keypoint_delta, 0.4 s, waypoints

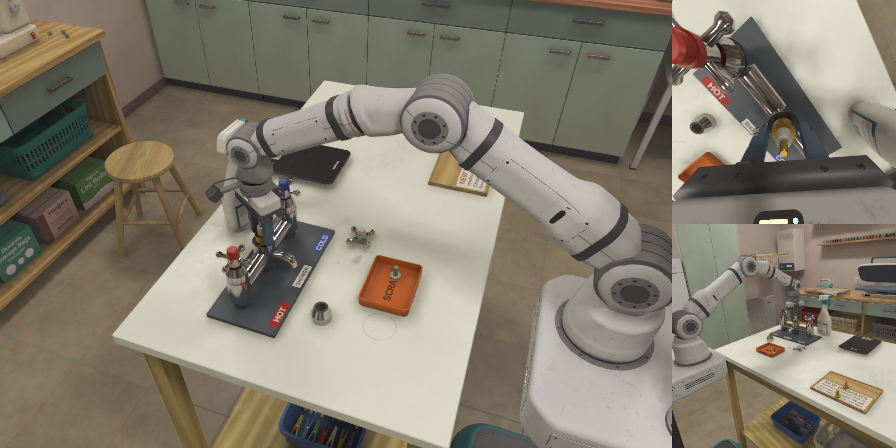R -171 784 863, 0 100 0, -60 0 80, 43. Base. Camera 900, -1 66 75, 100 1 0

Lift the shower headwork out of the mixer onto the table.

R500499500465500487533500512 B500500500
